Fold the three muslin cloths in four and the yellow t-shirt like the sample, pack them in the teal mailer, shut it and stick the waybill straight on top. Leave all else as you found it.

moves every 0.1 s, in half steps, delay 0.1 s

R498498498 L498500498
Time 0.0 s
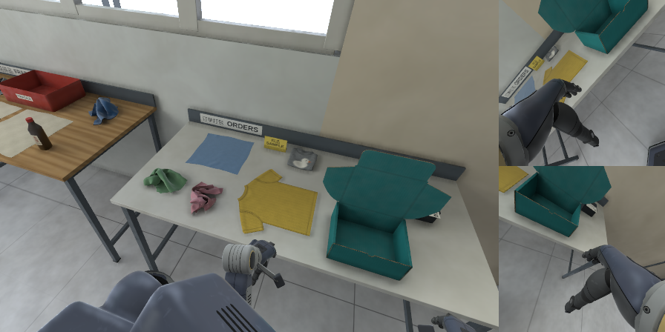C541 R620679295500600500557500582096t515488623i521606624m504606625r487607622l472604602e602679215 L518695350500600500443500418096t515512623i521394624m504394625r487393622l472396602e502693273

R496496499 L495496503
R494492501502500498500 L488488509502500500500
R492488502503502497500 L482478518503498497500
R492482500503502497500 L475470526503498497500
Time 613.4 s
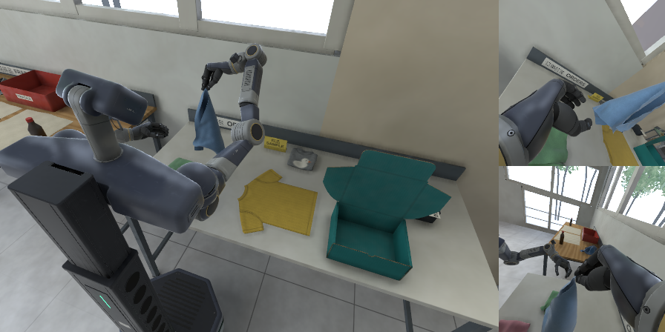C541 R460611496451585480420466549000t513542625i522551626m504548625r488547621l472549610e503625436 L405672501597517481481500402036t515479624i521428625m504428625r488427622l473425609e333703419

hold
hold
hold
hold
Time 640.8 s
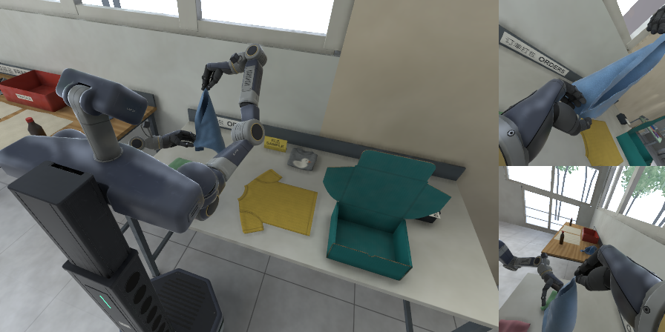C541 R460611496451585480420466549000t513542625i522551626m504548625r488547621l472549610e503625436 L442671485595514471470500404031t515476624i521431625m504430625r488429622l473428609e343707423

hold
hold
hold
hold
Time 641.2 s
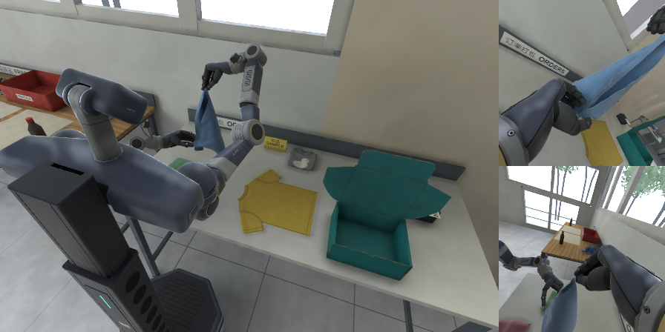C541 R460611496451585480420466549000t513542625i522551626m504548625r488547621l472549610e503625436 L442671485595514471470500404031t515476624i521431625m504430625r488429622l473428609e343707423

hold
hold
hold
hold
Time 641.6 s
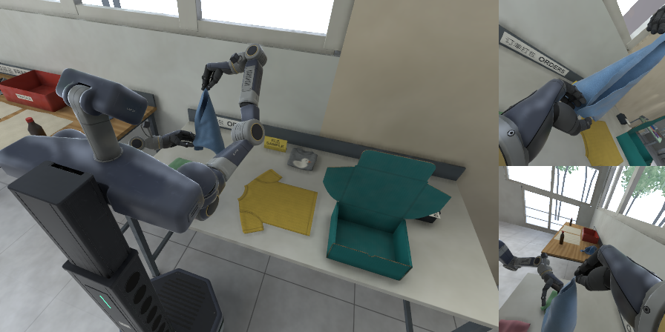C541 R460611496451585480420466549000t513542625i522551626m504548625r488547621l472549610e503625436 L442671485595514471470500404031t515476624i521431625m504430625r488429622l473428609e343707423

hold
hold
hold
hold
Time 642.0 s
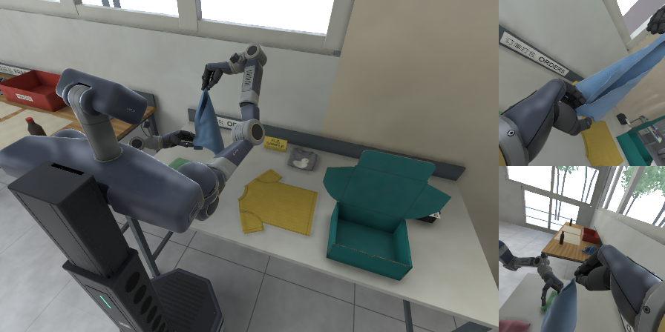C541 R460611496451585480420466549000t513542625i522551626m504548625r488547621l472549610e503625436 L442671485595514471470500404031t515476624i521431625m504430625r488429622l473428609e343707423

hold
hold
hold
hold
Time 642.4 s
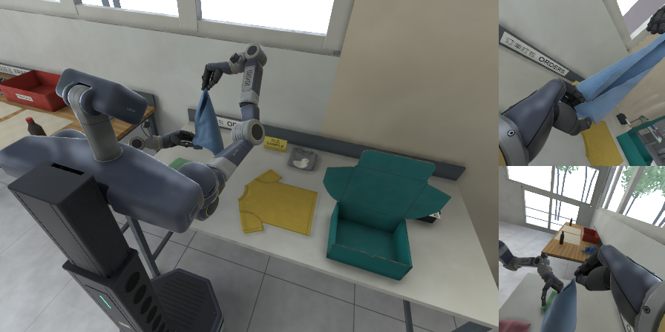C541 R460611496451585480420466549000t513542625i522551626m504548625r488547621l472549610e503625436 L442671485595514471470500404031t515476624i521431625m504430625r488429622l473428609e343707423

hold
hold
hold
hold
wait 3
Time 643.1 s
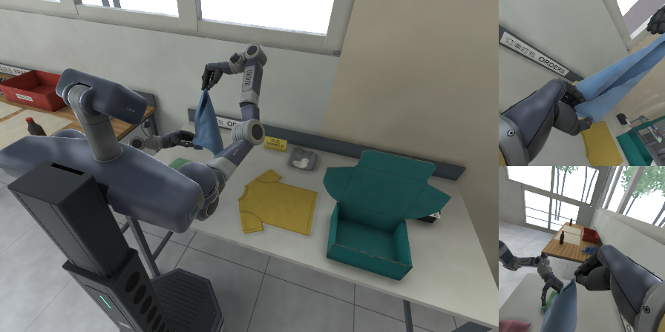C541 R460611496451585480420466549000t513542625i522551626m504548625r488547621l472549610e503625436 L442671485595514471470500404031t515476624i521431625m504430625r488429622l473428609e343707423

hold
hold
hold
hold
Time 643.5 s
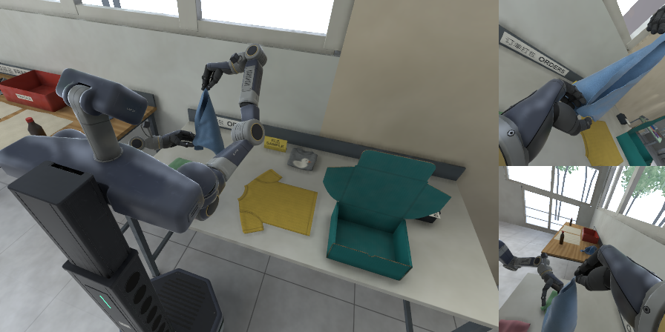C541 R460611496451585480420466549000t513542625i522551626m504548625r488547621l472549610e503625436 L442671485595514471470500404031t515476624i521431625m504430625r488429622l473428609e343707423

hold
hold
hold
hold
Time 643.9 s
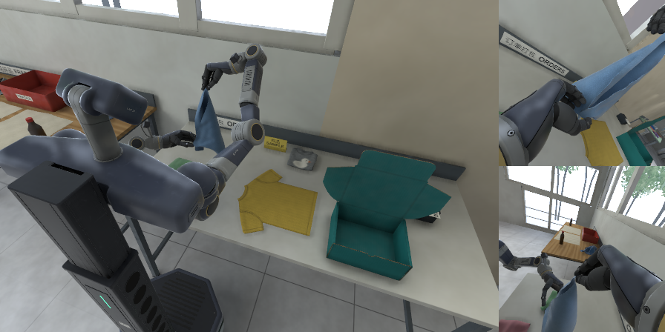C541 R460611496451585480420466549000t513542625i522551626m504548625r488547621l472549610e503625436 L442671485595514471470500404031t515476624i521431625m504430625r488429622l473428609e343707423

hold
hold
hold
hold
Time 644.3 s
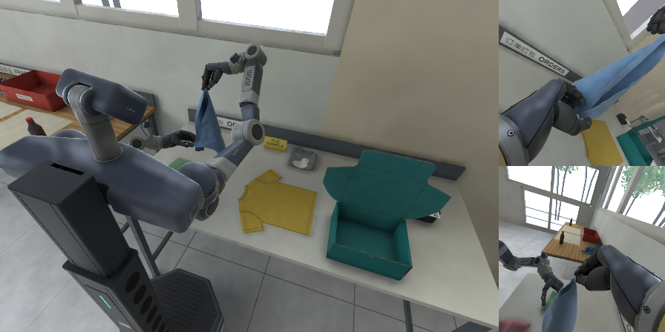C541 R460611496451585480420466549000t513542625i522551626m504548625r488547621l472549610e503625436 L442671485595514471470500404031t515476624i521431625m504430625r488429622l473428609e343707423

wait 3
Lt500496500i500505500m500505500r500505500l500505500
L500500498
L502500498t500496500i500505500m500505500r500505500l500505500
Lt500496500i500503500m500504500r500504500l500503500
hold
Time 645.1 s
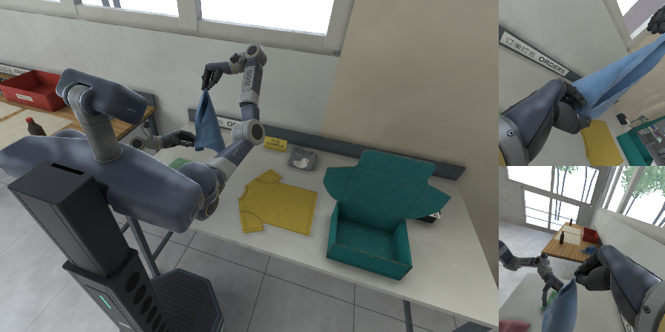C541 R460611496451585480420466549000t513542625i522551626m504548625r488547621l472549610e503625436 L443671485595514471470500404021t515472624i521436625m504435625r488435622l473433609e344707423

Lt500497499i500503499m500501499
Lt500498500i500501500m500501500
Lt500498500i500502500m500501500
Lt500494499i500503499m500502500
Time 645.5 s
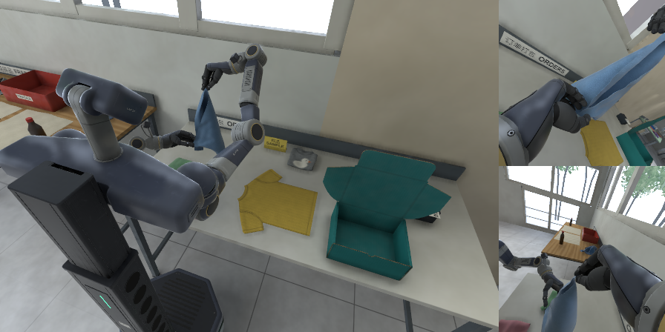C541 R460611496451585480420466549000t513542625i522551626m504548625r488547621l472549610e503625436 L443671485595514471470500404016t516469624i521438625m504437625r488437622l473434609e344707423

L500500498t499500500i500499500m500500501
L502500500m500499500
L504500499
Lt500502501e493496508
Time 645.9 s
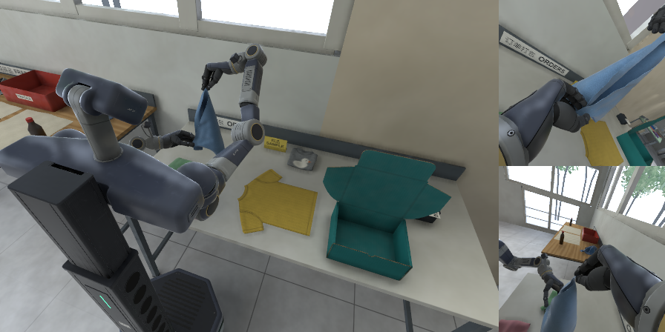C541 R460611496451585480420466549000t513542625i522551626m504548625r488547621l472549610e503625436 L443671485595514471470500405016t515468624i521437625m504437625r488437622l473434609e344707424

L500500498
L500500498
hold
hold
hold
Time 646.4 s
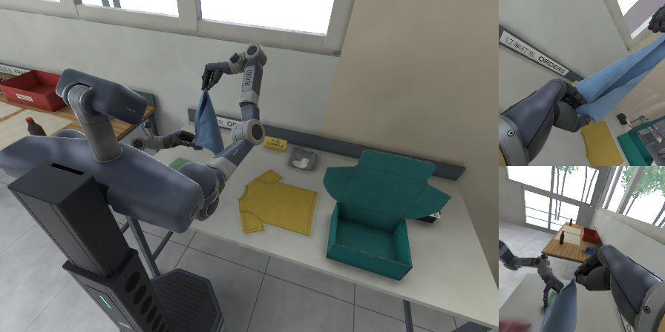C541 R460611496451585480420466549000t513542625i522551626m504548625r488547621l472549610e503625436 L443672485595514471470500404017t515470625i521437625m504437625r488437622l473434609e343707424

hold
hold
hold
hold
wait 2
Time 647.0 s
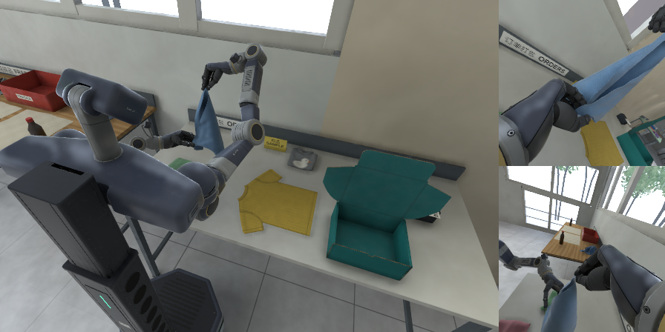C541 R460611496451585480420466549000t513542625i522551626m504548625r488547621l472549610e503625436 L443672485595514471470500404017t515470625i521437625m504437625r488437622l473434609e343707424

hold
hold
hold
hold
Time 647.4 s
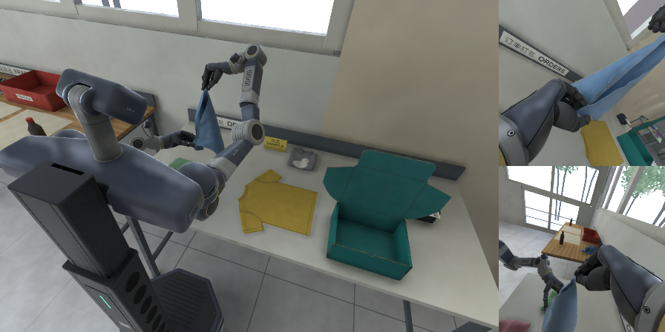C541 R460611496451585480420466549000t513542625i522551626m504548625r488547621l472549610e503625436 L443672485595514471470500404017t515470625i521437625m504437625r488437622l473434609e343707424

hold
hold
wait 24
Lt500495500i500504500m500504500r500504500l500503500
L502498498t500494500i500505500m500505500r500505500l500504500
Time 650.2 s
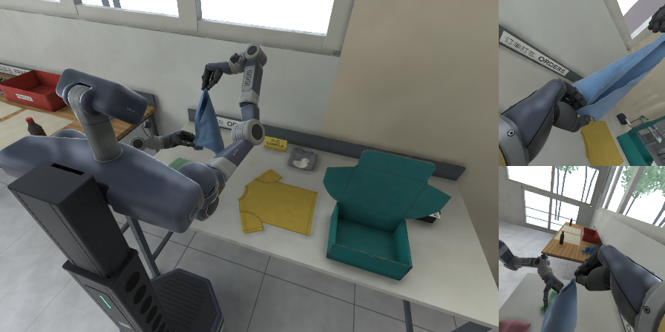C541 R460611496451585480420466549000t513542625i522551626m504548625r488547621l472549610e503625436 L443672485595514471470500404017t515469625i521437625m504437625r488437622l473434609e343707424

Lt500494500i500505500r500505500l500504500
L502500498t500494500i500505500m500505500r500505500l500504500
L503500495t500495500i500505500m500505500r500505500l500504500
Lt500495500i500505500m500505500r500505500l500504500
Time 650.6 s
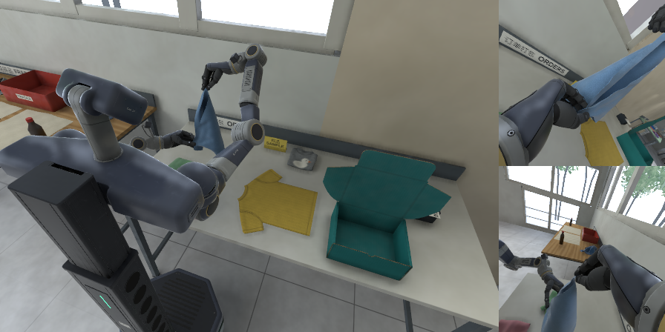C541 R460611496451585480420466549000t513542625i522551626m504548625r488547621l472549610e503625436 L444672485595514471470500404006t515463625i521443625m504442625r488442622l472439609e343706424

Lt500494500i500506500m500505500r500505500l500504500
Lt500493499i500506499m500505500r500505500l500504500
Lt500492499i500508498m500506499r500505500l500504500
Lt500496499m500507499r500505500l500504500
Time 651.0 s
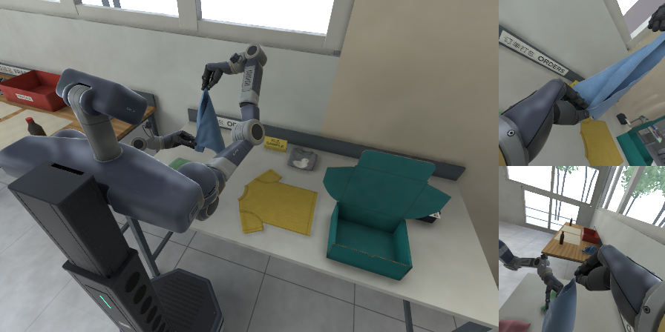C541 R460611496451585480420466549000t513542625i522551626m504548625r488547621l472549610e503625436 L444672485595514471470500404000t515461626i521446626m504447627r488449622l472444609e343707424

Lt501491497m500503498l500506500
Lt501483495i499510496m501506497
Lt501482495
hold
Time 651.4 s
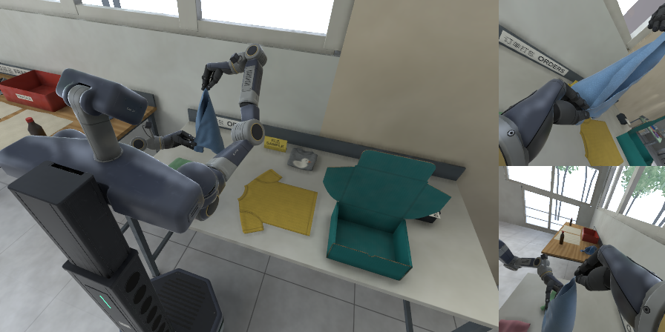C541 R460611496451585480420466549000t513542625i522551626m504548625r488547621l472549610e503625436 L444672485595514471470500404000t515461626i522448626m504448626r488453622l472450609e343707424

hold
hold
hold
hold
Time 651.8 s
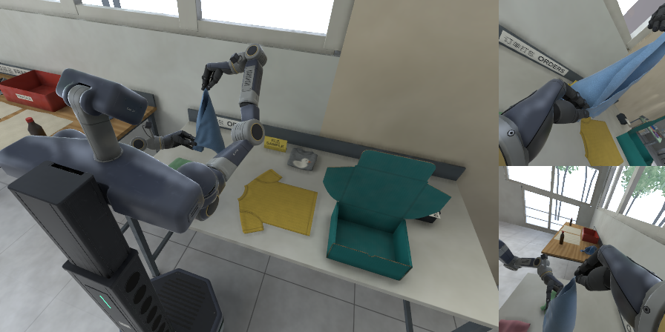C541 R460611496451585480420466549000t513542625i522551626m504548625r488547621l472549610e503625436 L444672485595514471470500404000t515460626i523448626m504448627r488453622l472451609e343707424

hold
hold
hold
hold
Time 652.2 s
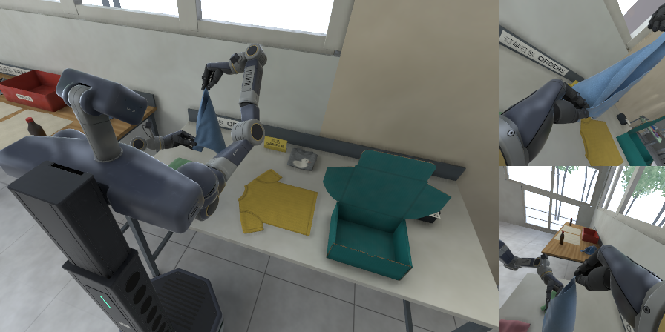C541 R460611496451585480420466549000t513542625i522551626m504548625r488547621l472549610e503625436 L444672485595514471470500404000t515460626i523448626m504448627r488453622l472451609e343707424

hold
hold
hold
hold
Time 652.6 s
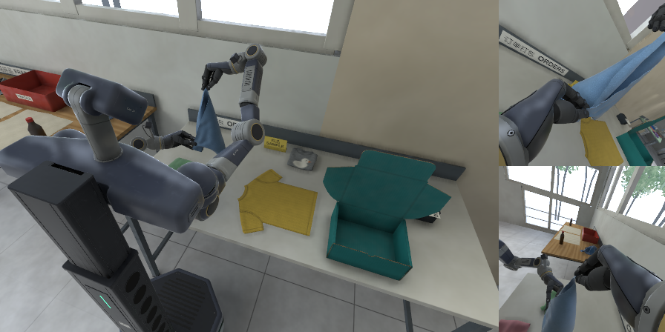C541 R460611496451585480420466549000t513542625i522551626m504548625r488547621l472549610e503625436 L444672485595514471470500404000t515460626i523448626m504448627r488453622l472451609e343707424

hold
hold
hold
hold
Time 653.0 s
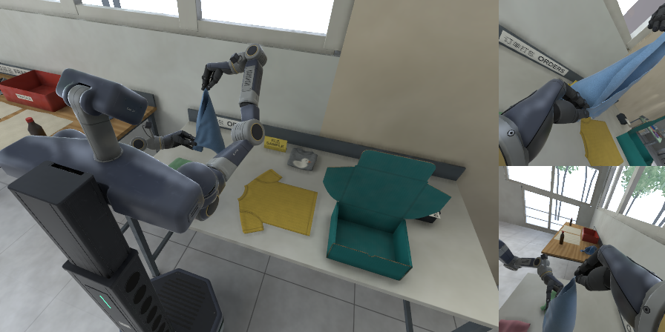C541 R460611496451585480420466549000t513542625i522551626m504548625r488547621l472549610e503625436 L444672485595514471470500404000t515460626i523448626m504448627r488453622l472451609e343707424

R499500494500502500500 L496498499
R498500492500506498500 L489496498500500502500
R498502492500512498500 L481492498501500504500
R498502490500514498500e526520486 L477490499503500505500
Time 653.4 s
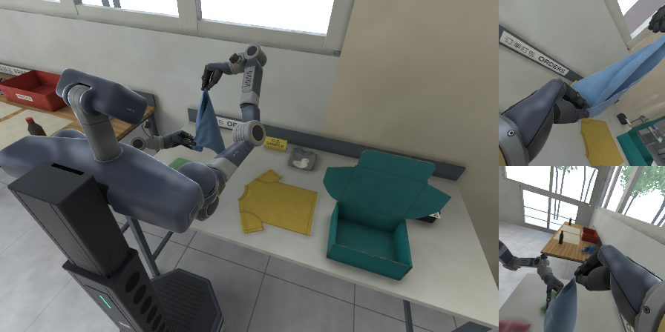C541 R460611495452585481421466551000t513542625i522551626m504548625r488547621l472549610e504626436 L443672485595514471470500404000t515460626i523448626m504448627r488453622l472451609e343706424

R497504488500516498500 L473488498503500505500
R497504486500520498500 L469486499502500508500
R497504486500520498500 L467486501502500508500
R497504486502520498500 L467484501504500507500
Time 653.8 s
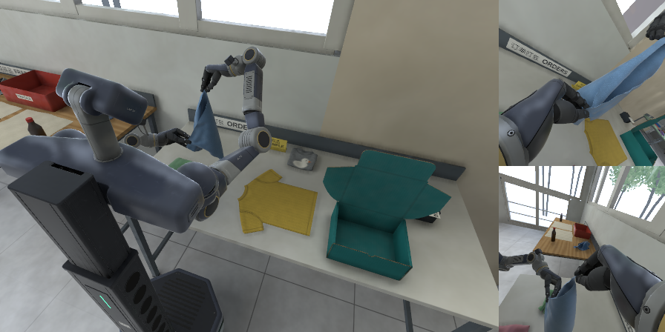C541 R459612494451586486427468561000t514542625i522551626m504548625r488547621l472549610e511631432 L437669485594519471471500404000t515460626i523448626m504448627r488453622l472451609e340705425

R497504486502520498500 L469484501503502505500
R497504486500520498500 L472482502501502506500
R497504486500520498500 L472482504504500507500e470478521
R497504488500520498500 L472482504506500509500e469476519
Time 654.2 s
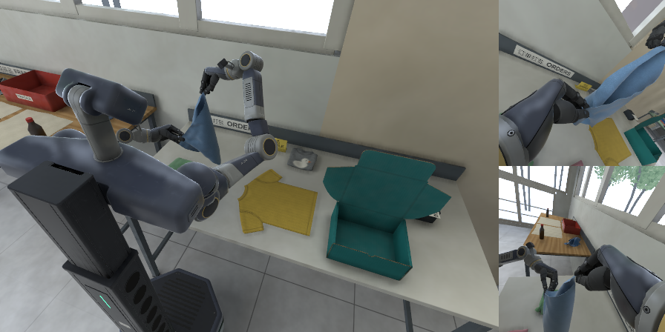C541 R459613492451587494437469571000t514542625i522551626m504548625r488547621l472549610e516636429 L430666486593524471470500405000t515460626i522448626m504448627r488453622l472451609e335702427

R497504486500520498500 L472482504506500509500
R495504487500520498500 L474480504508500508500
R497504488500520498500 L474478504508502510500
R497504486500520498500e518498482 L475478506508502510500
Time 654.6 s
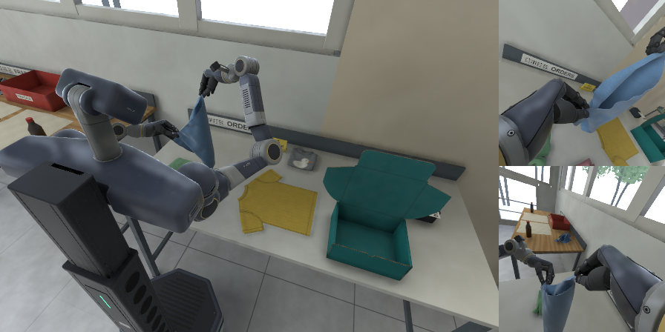C541 R458615489452588502450470581000t514542625i522551626m504548625r488547621l472549610e520638425 L424662488590533473470503405000t515460626i522448626m504448627r488453622l472451609e328696432

R495504487500520498500 L475478506508500508500
R495504487501520496500 L474476504508500508500
R497504486501520496500 L474476504508500510500
R497504486500520498500 L475476506508500510500
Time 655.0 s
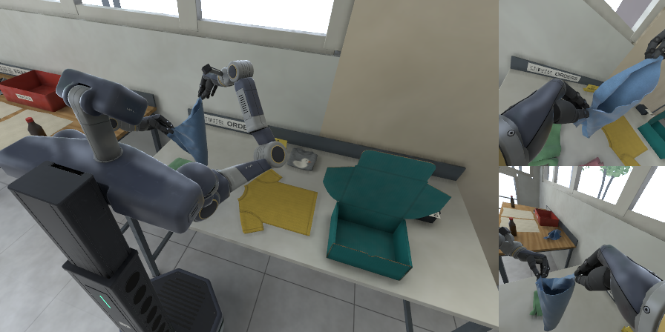C541 R457616488455589509460471587000t514542625i522551626m504548625r488547621l472549610e523637422 L419658489588540474469506405000t515460626i522448626m504448627r488453622l472451609e324692434

R497504488500520498500 L477476505508500508500
R497504488500520498500 L477474505508500508500
R497504486500520498500 L477474505508500510500
R495504487500520498500 L478472503508502508500
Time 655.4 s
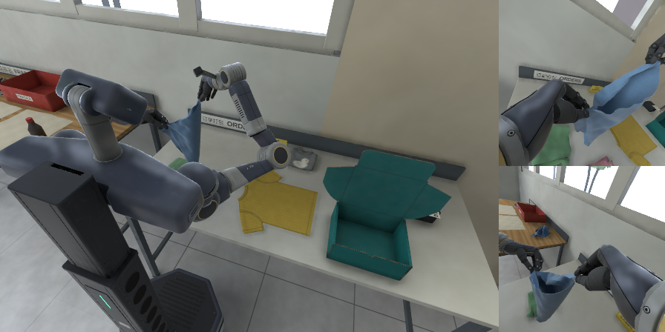C541 R457617486458589515474472592000t514542625i522551626m504548625r488547621l472549610e526636419 L413653491585548477469510405000t515460626i522448626m504448627r488453622l472451609e320686438

R495504489499518496500 L480474502508502508500e482468512
R498504490500516498500 L484478503506500507500e484470512
R498502490500512498500 L488482503505500505500
R498502492500508498500 L494488499503500503500
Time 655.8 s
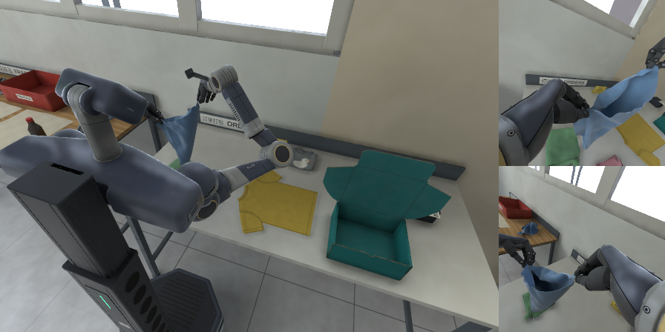C541 R456618484462590521488473595000t514542625i522551626m504548625r488547621l472549610e527633417 L408648493581555480468513406000t515460626i523448626m504448627r488453622l472451609e316678441

L498494498
hold
L500498498
hold
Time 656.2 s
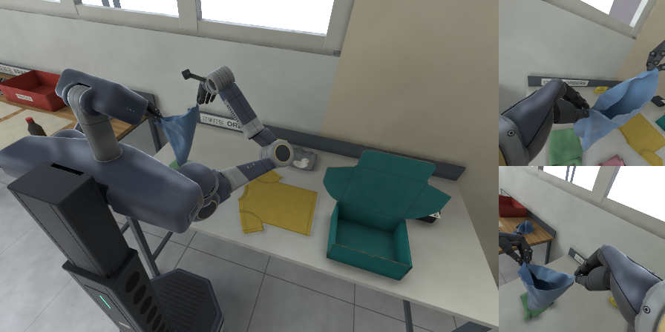C541 R456619484464591522490473596000t514542625i522551626m504548625r488547621l472549610e527632417 L407647493580556480467513406000t515460626i523448626m504448627r488453622l472451609e315678441

hold
hold
hold
hold
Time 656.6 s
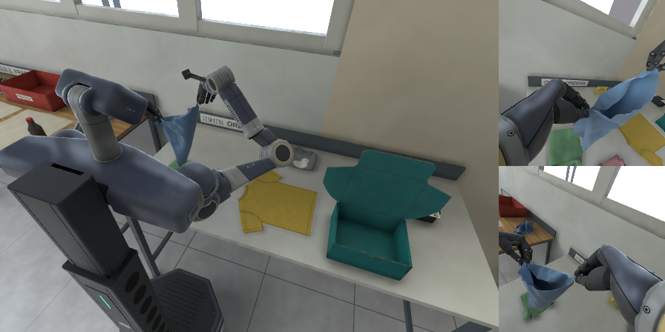C541 R456619484464591522490473596000t514542625i522551626m504548625r488547621l472549610e527632417 L407647493580556480468514406000t515460626i523448626m504448627r488453622l472451609e315678441

hold
Lm500498500r500498500l500498500
hold
Lm500498500
Lm500498500r500498500l500498500
Lm500498500r500498500
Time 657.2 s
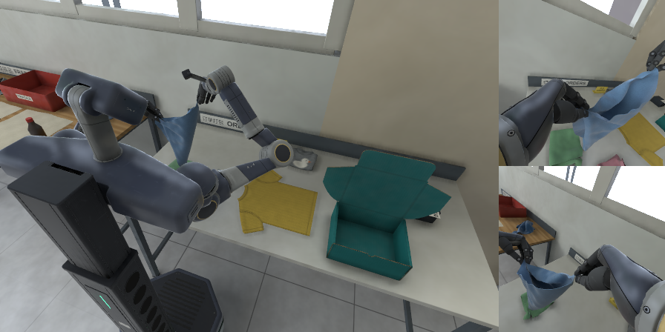C541 R456619484464591522490473596000t514542625i522551626m504548625r488547621l472549610e527632417 L407647493580556480467514406000t513458625i523448626m504444627r488451622l472449609e315678441

Lm500498500l500498500
Lm500498500r500498500
Lm500498500r500498500l500498500
Lm500498500
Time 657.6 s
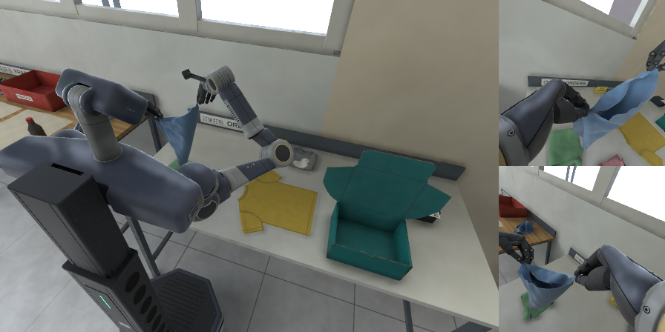C541 R456619484464591522490473596000t514542625i522551626m504548625r488547621l472549610e527632417 L407647493580556480467514406000t513457625i523448626m504441628r488449622l472447609e315678441

Lm500498500r500498500l500498500
Lm500498500r500498500l500498500
Lm500498500l500498500
Lm500498500r500498500l500497500
Lm500498500
Lm500498500r501498500l500497501
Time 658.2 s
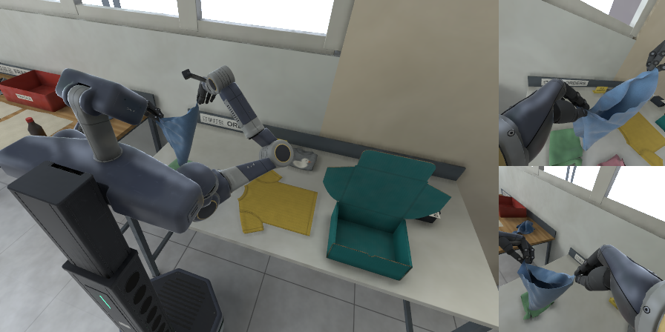C541 R456619484464591522490473596000t514542625i522551626m504548625r488547621l472549610e527632417 L407647493580556480467514406000t512456625i523448626m504437628r488446622l472443609e315678441

Lm500498500r501498500l499496501
Lm500498500l500497501
Lm500498500r500498500l500498500
Lm500498500r500498500l500498500
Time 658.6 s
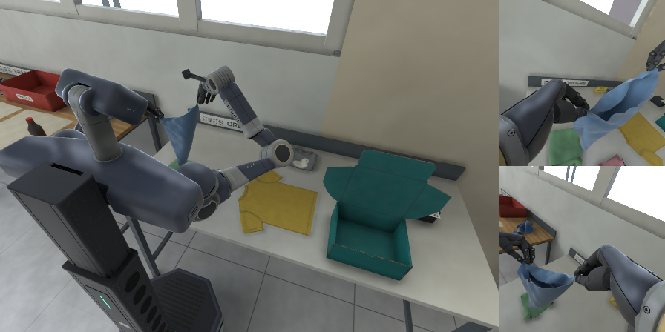C541 R456619484464591522490473596000t514542625i522551626m504548625r488547621l472549610e527632417 L407647493580556480467514406000t512455625i523448626m504435628r489444622l472440610e315678441

Lm500498500l500498500
Lm500498500r500498500l500498500
Li498509497m500498500r500498500l500497500
Lm500498500
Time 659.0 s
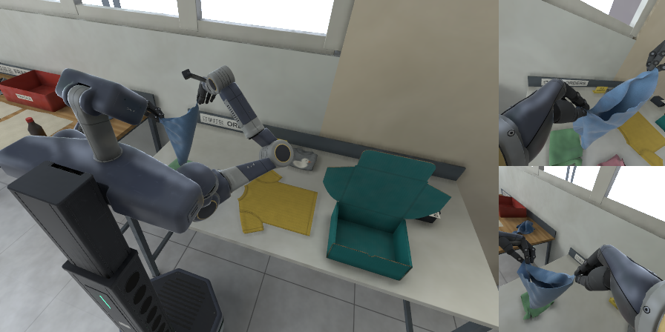C541 R456619484464591522490473596000t514542625i522551626m504548625r488547621l472549610e527632417 L407647493580556480467514406000t511455625i523448626m504432628r489441622l472437610e315678441

Lm500498500r500498500l500497500
Lr500498500l500497500
Lm500498500l500497500
Lr500498500l500497500
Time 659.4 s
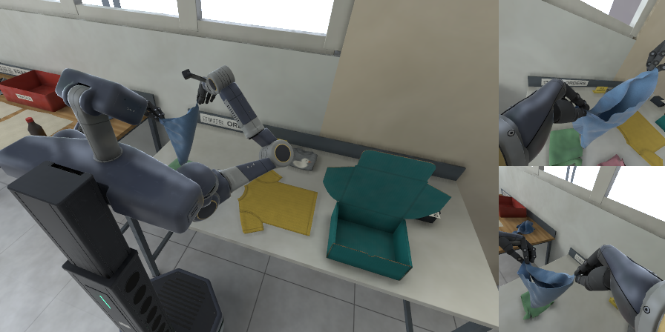C541 R456619484464591522490473596000t514542625i522551626m504548625r488547621l472549610e527632417 L407647493580556480467514406001t511455625i522449626m504430628r489439622l472433610e315678441

Lm500498500l500497500
Lm500498500r500498500l500497500
Ll501497500
Lm500498500r500498500l501497500
hold
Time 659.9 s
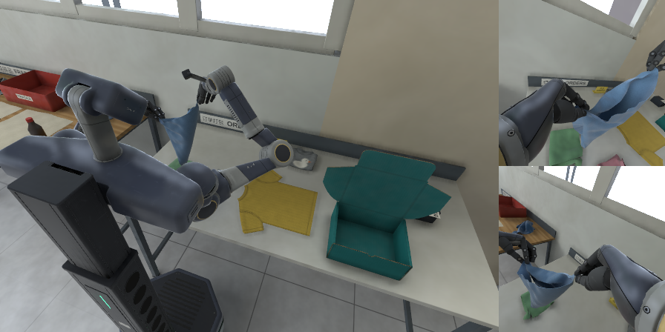C541 R456619484464591522490473596000t514542625i522551626m504548625r488547621l472549610e527632417 L407647493580556480467514406002t511455625i522449626m504428628r489437622l472430610e315678441

Lm500498500r500498500l501498500
hold
Lr499498500l500498499
Lm500499499
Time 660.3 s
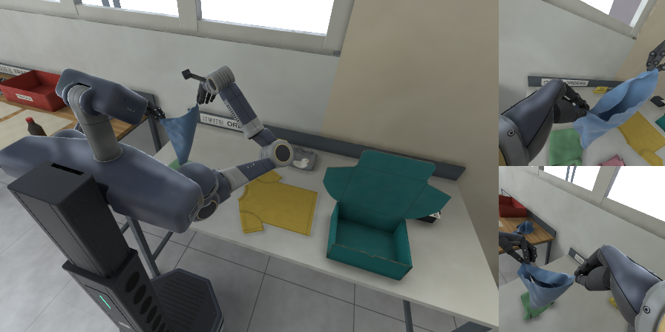C541 R456619484464591522490473596000t514542625i522551626m504548625r488547621l472549610e527632417 L407647493580556480467514406003t511455625i522449626m504426628r489435622l473427610e315678441

Lr500498500
Lm500500499
Lm500501499r500498500l500499500
hold
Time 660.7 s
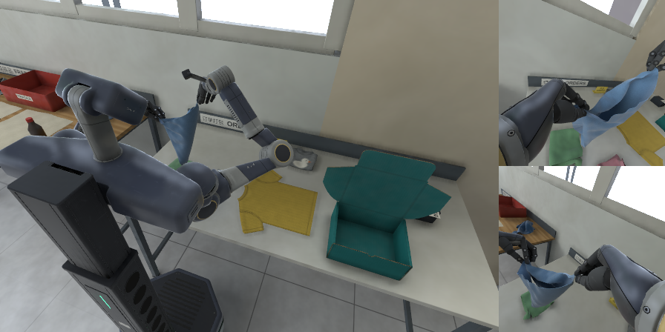C541 R456619484464591522490473596000t514542625i522551626m504548625r488547621l472549610e527632417 L407647493580556480467514406003t511455625i522449626m504425627r488433622l473426609e315678441

Lm500502499r500498500
Lr500498500
hold
Lr500498500
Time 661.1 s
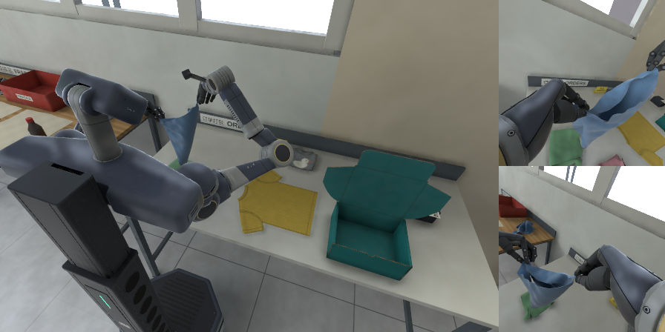C541 R456619484464591522490473596000t514542625i522551626m504548625r488547621l472549610e527632417 L407647493580556480467514406002t511455625i522449626m504427626r488430622l473425609e315678441

Lr500498500
R501500496500502500500 L498496498502500502500
R499502494500504500500 L494494499r499498500
R498504492500506500500 L490490500500500502500
R498504492500508502500 L488488501
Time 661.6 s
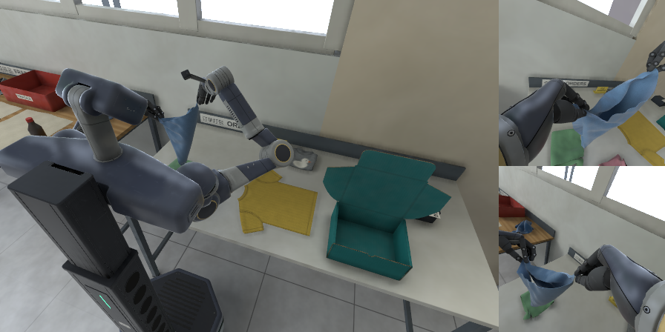C541 R455619483464591522493473596000t514542625i522551626m504548625r488547621l472549610e527632416 L406645493580557481467514407002t511455625i522449626m504427626r487427622l473425609e315677441

R498506492500510502500 L486486503501500504500
R500508490498510502500e506492490 L482484504
R499508488498510500500e505492493 L482484504501500504500
R498508490498510500500e502494498 L482484502501500504500
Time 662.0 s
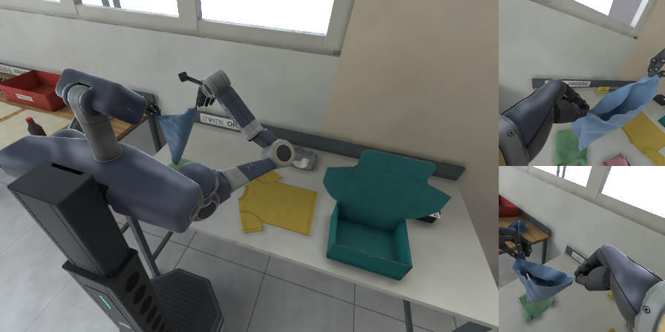C541 R455621482464590524499474596000t514542625i522551626m504548625r488547621l472549610e528632415 L403643494579559481467514407002t511455625i522449626m504427626r487427622l473425609e314674442

R496508491498510502500 L482484504503500503500
R498508490498512502500 L482484504503498503500
R500508490498512500500 L482484504
R498506490498510500500 L482484504501500504500
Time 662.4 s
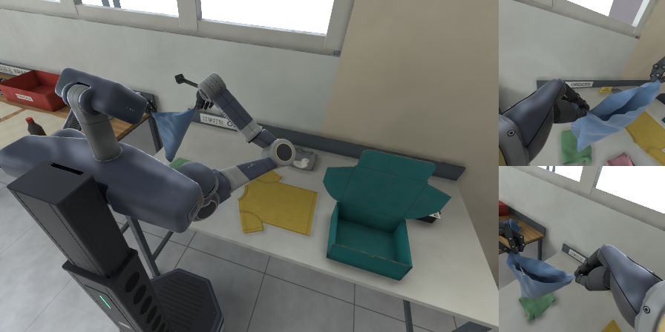C541 R455623480466590526509475596000t514542625i522551626m504548625r488547621l472549610e528630415 L398639496577561482468514406002t511455625i522449626m504427626r487427622l473425609e312670443

R498506490500508500500 L484484503
R498506490500508500500 L488486501500500502500
R500506492498506500500 L492490500500500502500
R499504494498504500500 L494494499
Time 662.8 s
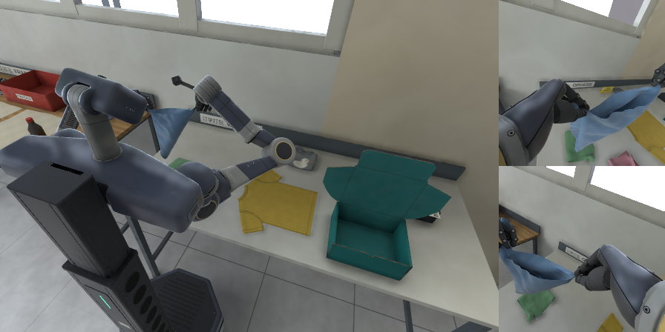C541 R454625479467590528514476596000t514542625i522551626m504548625r488547621l472549610e528629415 L395637497576563483467514407002t511455625i522449626m504427626r487427622l473425609e311667444

L496496499
hold
hold
hold
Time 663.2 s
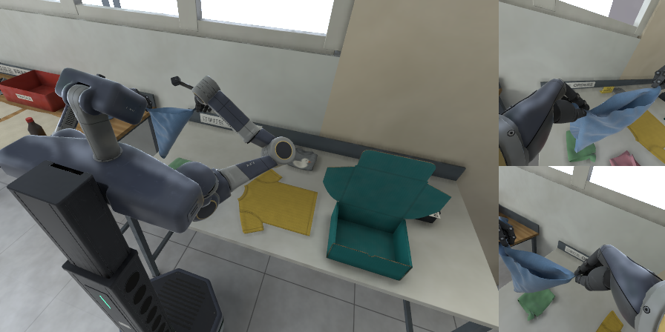C541 R454625479467590527515476596000t514542625i522551626m504548625r488547621l472549610e528629415 L395636497576563483467514407002t511455625i522449626m504427626r487427622l473425609e311667444

hold
hold
hold
hold
L502498498
